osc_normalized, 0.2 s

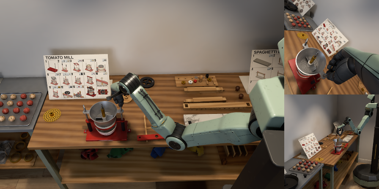R 375 569 1064, 0 0 -100, 86 50 0, 12, tips 19 40 149, 31 69 150, 8 73 150, -14 51 68. Base. Camera -423 375 1948, 70 7 -72, 8 -100 -2

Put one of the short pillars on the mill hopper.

[-0.005, -0.001, -0.077, 0.000, 0.000, 0.000, 1.00, 0.000, 0.000, 0.000, 0.000, 0.000, 0.000, 0.000, 0.000, 0.000, 0.000, 0.000, 0.000, 0.000, 0.000, 0.000]
